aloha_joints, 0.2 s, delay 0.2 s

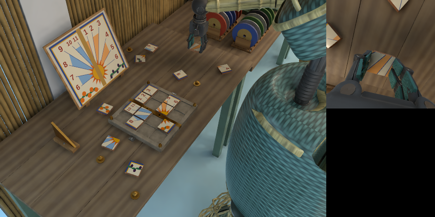R joints 102 63 70 102 -87 -79 -66, 729 -410 73, 0 0 -100, 97 24 0, 56. Torso joints 652. Base. Camera -109 682 1095, 47 -48 -74, -71 -71 0
[1.773, 1.103, 1.222, 1.786, -1.522, -1.385, -1.149, 0.50, 0.652, 0.000, 0.000, 0.000]

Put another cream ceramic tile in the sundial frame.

[1.771, 1.029, 1.230, 1.889, -1.524, -1.377, -1.286, 0.47, 0.651, 0.000, 0.000, 0.000]
